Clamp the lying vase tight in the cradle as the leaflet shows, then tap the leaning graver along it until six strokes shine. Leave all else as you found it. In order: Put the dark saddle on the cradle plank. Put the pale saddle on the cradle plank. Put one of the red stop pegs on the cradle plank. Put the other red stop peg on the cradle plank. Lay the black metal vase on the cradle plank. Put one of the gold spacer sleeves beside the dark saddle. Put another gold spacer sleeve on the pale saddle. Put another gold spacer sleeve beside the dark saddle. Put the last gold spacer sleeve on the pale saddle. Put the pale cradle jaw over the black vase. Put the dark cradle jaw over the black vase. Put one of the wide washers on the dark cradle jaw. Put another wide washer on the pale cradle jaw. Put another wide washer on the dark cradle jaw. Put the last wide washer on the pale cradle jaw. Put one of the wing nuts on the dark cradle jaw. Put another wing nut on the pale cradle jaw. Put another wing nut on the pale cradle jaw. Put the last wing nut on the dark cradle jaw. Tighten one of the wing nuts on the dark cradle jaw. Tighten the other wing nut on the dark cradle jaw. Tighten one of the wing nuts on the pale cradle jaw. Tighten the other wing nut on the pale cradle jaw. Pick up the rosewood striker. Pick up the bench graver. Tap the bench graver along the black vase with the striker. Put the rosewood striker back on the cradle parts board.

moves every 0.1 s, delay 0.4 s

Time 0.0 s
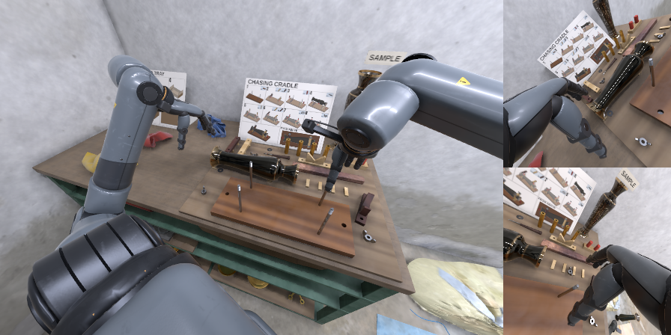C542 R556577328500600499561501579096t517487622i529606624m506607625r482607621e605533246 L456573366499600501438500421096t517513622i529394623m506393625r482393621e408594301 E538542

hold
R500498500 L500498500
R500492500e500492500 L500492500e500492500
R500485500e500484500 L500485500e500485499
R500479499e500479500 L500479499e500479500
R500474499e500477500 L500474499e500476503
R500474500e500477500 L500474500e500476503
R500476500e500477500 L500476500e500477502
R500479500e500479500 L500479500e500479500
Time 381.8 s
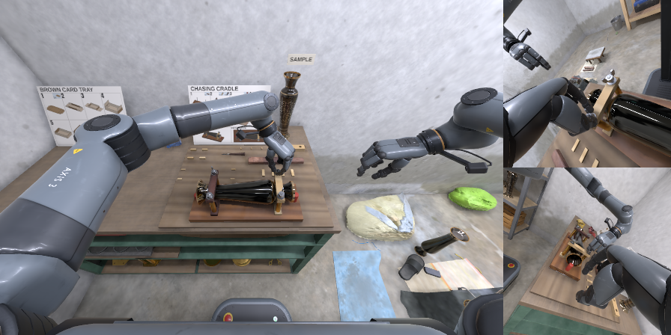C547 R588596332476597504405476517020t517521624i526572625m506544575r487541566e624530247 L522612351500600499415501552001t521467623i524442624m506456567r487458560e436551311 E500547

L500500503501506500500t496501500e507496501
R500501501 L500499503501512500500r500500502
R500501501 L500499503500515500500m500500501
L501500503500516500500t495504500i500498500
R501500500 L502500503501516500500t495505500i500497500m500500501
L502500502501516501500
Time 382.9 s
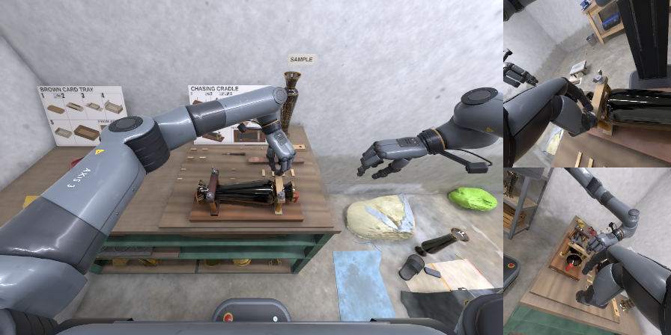C547 R588596332476597504405476517020t517521624i526572625m506544575r487541566e625530246 L522612351500600500436501577003t522467623i525438624m506456573r487460565e447552312 E500547

L501501501500500500500t490509501
Lt489510501
Lt488509501
Lt487509501
Lt486509500
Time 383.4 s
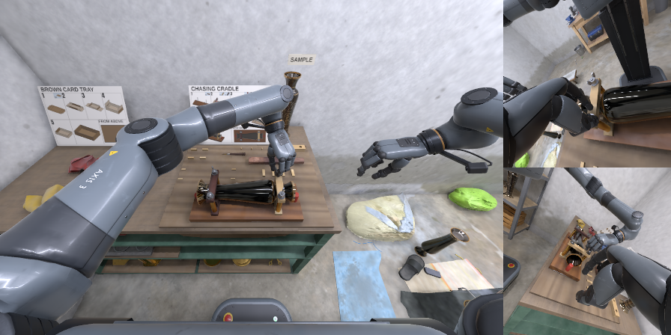C547 R588596332476597504405476517020t517521624i526572625m506544575r487541566e625530247 L521611351500600499448501586004t524467623i525436625m506456575r487460567e453553312 E500547

L502501504t483512499i500497500
L499501501t483513499
L497499499t483513499
L498493500t485513499
L500486503
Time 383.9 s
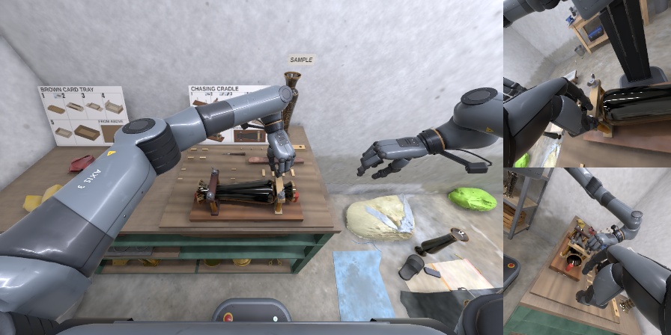C547 R588596332476597504405476517020t517521624i526572625m506544575r487541566e625530247 L521611350501600499448501586007t522470624i525436625m506456575r487460567e452553312 E500547

L501480504t490511500
L501481502t498502500
R500500500 L499489500t510494501
R498499500 Lt511491501
Lt509492501
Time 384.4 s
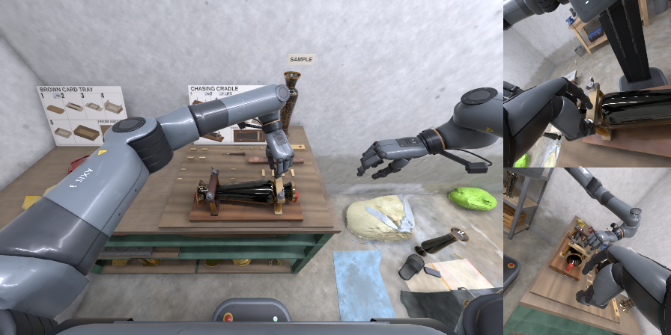C547 R588596332476597504405476517020t517521624i526572625m506544575r487541566e625530246 L520609348501600499448502586018t509480623i525434625m506456575r487460567e448552312 E500547

L499500500t504496500
Lt502498500
hold
L500497500
R500500500 L500489500
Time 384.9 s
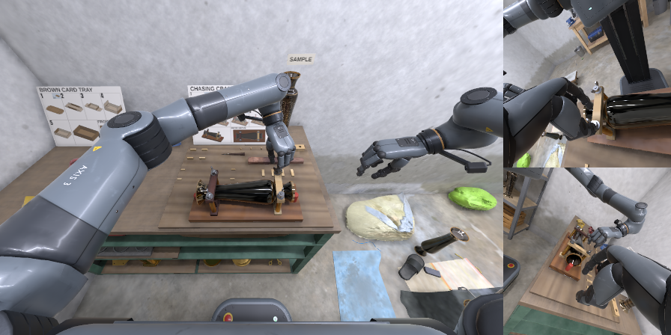C547 R588596332476597504405476517020t517521624i526572625m506544575r487541566e625530246 L519604349501600499448501586015t515476624i525434625m506456575r487460567e447550312 E500547

L500483500500497500500
L501484499500487501500e486488500
R500500499 L501488499500477501500
L500494500500469500500
L500499500500464500500
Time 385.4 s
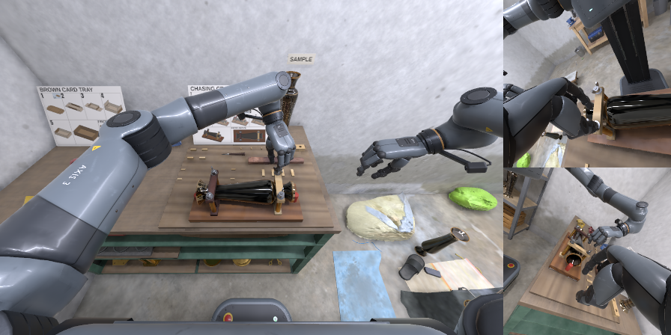C547 R588596332476597504405476517020t517521624i526572625m506544575r487541566e624530246 L519602349501600499448501586013t517474624i525434625m506456575r487460567e447549312 E500547

L500502500499462500500e463489493
L501502500499462500500
R501500499 L502502500500462501500
L502503500501462501500
L501503500501461501500e486468489
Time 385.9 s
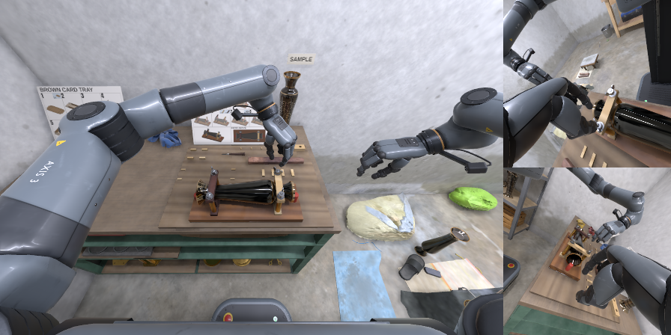C547 R588596332476597504405475517020t517521624i526572625m506544575r487541566e624530246 L520597349500600500417500555013t517474624i525433625m506456575r487460567e433544310 E500547

L501503500501462500500
L500502501501464500500
R500500501 L500502501500464500500e500482494
L500502501500464500500e499499499
L501502501501463500500
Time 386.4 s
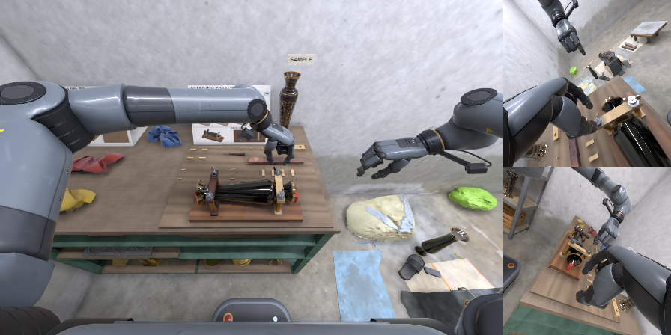C547 R588596332476597504405476517020t517521624i526572625m506544575r487541566e624530246 L520598349499600500401499488013t517474624i525433625m506456575r487460567e421533305 E500547

R499499500 L501502501501461500500
L502502501500462500500
L502502501500462500500
L501502501500461501500
L501501500500462501500
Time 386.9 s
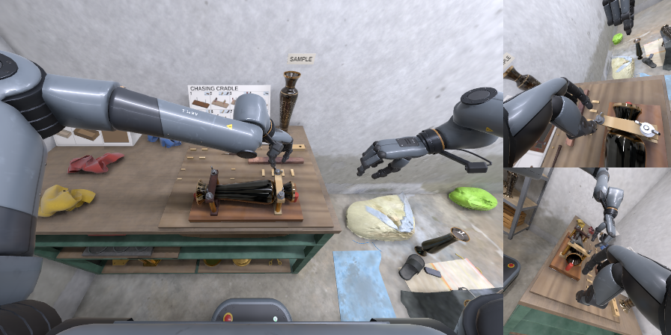C547 R588596332476597504405476517020t517521624i526572625m506544575r487541566e624530246 L520598349500600499424499435013t517474624i525433625m506456575r487460567e421525303 E500547

L501501500500463501500e533498506
L500502499500464501500
L500503499500468501500
L501508499500479501500
L501513500500491501500
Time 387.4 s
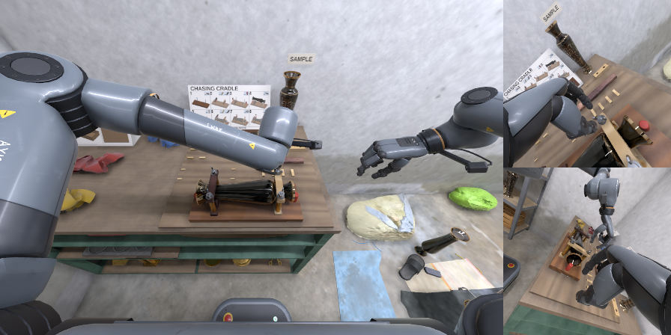C547 R588596332476597504405476517020t517521624i526572625m506544575r487541566e624530246 L521599350501600500491500400013t517474624i525433625m506456575r487460567e432527307 E500547

L500513500
L499508500499499500500
L499504500
L500501500500500500500
hold
